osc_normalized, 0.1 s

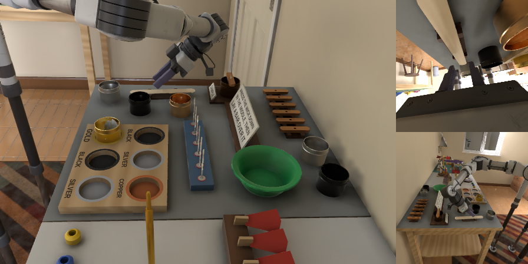R 593 72 55, -71 -7 -70, 9 -100 0, 33. Base. Camera 647 -869 529, 6 82 -57, 100 -5 5

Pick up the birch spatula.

[0.007, 0.007, -0.062, 0.000, 0.000, 0.000, 0.41, 0.000, 0.000, 0.000]
